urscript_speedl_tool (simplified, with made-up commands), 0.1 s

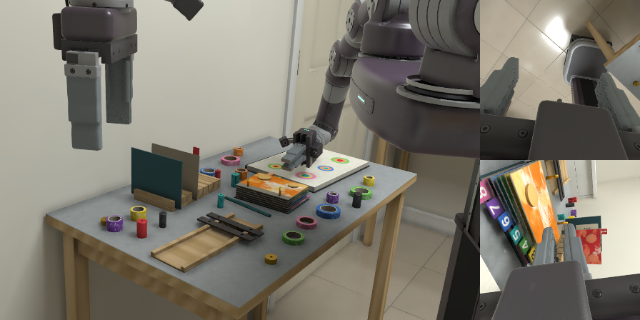R 153 437 1289, -53 22 -82, -14 -98 -17, 13. L -138 154 548, 0 100 0, 8 0 100, 94. Base. Camera 515, 2 32 95, 100 -6 0

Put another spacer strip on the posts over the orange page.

right: speedl(in_tool([-0.074, 0.077, 0.009, 0.04, -0.51, 0.44]), a=5)
right: rq_move(197)
left: speedl(in_tool([-0.002, 0.003, -0.002, 0.00, 0.00, 0.00]), a=5)
left: rq_move(0)
set_base([0.000, 0.000, 0.00])
